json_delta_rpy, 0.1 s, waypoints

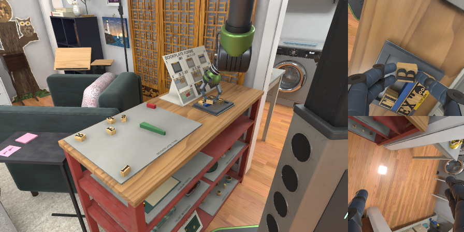R 412 -330 221, 59 -19 -78, 75 -24 62, 126, tips 0 -75 146, 12 74 147, -12 74 147. L 536 158 76, -1 -1 -100, 42 91 -1, 31, tips 0 24 144, 12 -24 146, -12 -24 146. Base. Camera -462 428 527, 87 -7 -48, -8 -100 0

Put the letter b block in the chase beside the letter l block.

{"right": {"position": {"x": -0.1, "y": -0.2, "z": -0.1}, "rotation": {"roll": 0.2, "pitch": -0.5, "yaw": 0.1}, "index": {"index_x": 0.0, "index_y": -0.1, "index_z": 0.0}, "middle": {"middle_x": 0.0, "middle_y": -0.1, "middle_z": 0.0}}, "left": {"position": {"x": 30.6, "y": -58.1, "z": -1.7}, "rotation": {"roll": -1.0, "pitch": 0.0, "yaw": -19.5}, "grip": 0.12, "thumb": {"thumb_x": 0.0, "thumb_y": -13.0, "thumb_z": -4.0}, "index": {"index_x": 0.0, "index_y": 10.2, "index_z": -3.0}, "middle": {"middle_x": 0.0, "middle_y": 11.1, "middle_z": -3.1}}, "base": {"forward": 0.2, "left": 0.0, "turn_left": 0.0}}
